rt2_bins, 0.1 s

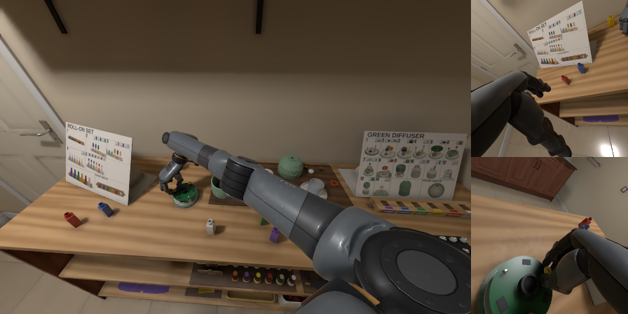R 665 6 61, 0 1 -100, -21 98 1, 12, tips 17 32 124, 25 61 124, 6 60 125, -13 41 67. L 427 428 292, -1 1 -100, -100 0 1, 96, tips 17 13 122, 29 -106 123, 6 -107 125, -18 -107 121. Base. Head -25 38. Camera 128 -37 612, 71 -33 -62, -43 -90 0

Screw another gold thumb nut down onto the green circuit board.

0 128 128 128 128 128 128 225 128 128 128 128 129 128 128 131 127 128 128 128 128 128 128 128 128 128 0 128 128 128 128 128 128 128 128 128 128 128 128 128 128 128 128 128
